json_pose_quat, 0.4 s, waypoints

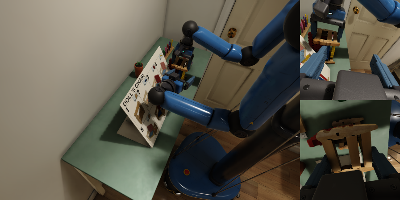R 451 -86 135, 0 -1 -100, -97 -22 0, 83. L 364 74 217, 0 -98 -22, -99 -3 12, 94. Base. Camera 151 667 784, 34 -52 -79, -79 -61 6
{"right": {"position": [0.451, -0.086, 0.135], "rotation": [0.002, 0.782, -0.623, 0.002], "gripper": 0.083}, "left": {"position": [0.364, 0.074, 0.217], "rotation": [0.467, 0.585, -0.517, 0.416], "gripper": 0.094}, "base": [0.000, 0.000, 0.000]}

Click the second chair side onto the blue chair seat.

{"right": {"position": [0.451, -0.086, 0.122], "rotation": [-0.002, 0.785, -0.620, 0.000], "gripper": 0.074}, "left": {"position": [0.365, 0.074, 0.217]}}
